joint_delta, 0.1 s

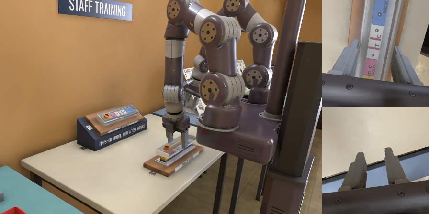R joints -2 2 35 125 -57 9 147, 356 -208 145, 23 -12 -97, 97 2 23, 34. L joints -15 13 43 128 119 21 -14, 255 63 74, 1 -33 -94, -100 0 -1, 56. Torso joints 721. Base. Camera -216 936 500, 52 -81 -28, -82 -56 8

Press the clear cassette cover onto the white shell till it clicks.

R500500500500500500500500 L502512492499490500508496 B500500500
